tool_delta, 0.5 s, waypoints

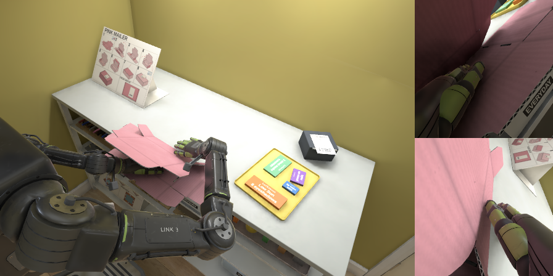R -8 744 674, 6 98 18, -66 -10 74, 29, tips 52 105 74, 26 144 97, 5 154 102, -17 142 101, -40 123 85. L -175 793 628, 32 93 17, -82 36 -44, 30, tips 55 -104 75, 27 -144 96, 4 -154 101, -18 -145 97, -40 -122 87. Base. Camera 1565, 4 67 74, 100 -7 0

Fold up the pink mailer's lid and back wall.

R462496490505511499517t528483501i500500500m500500500r500503496l500500499 L499508511492500499485t500500500i500501501m499518517r500503503l500499499 B500500500
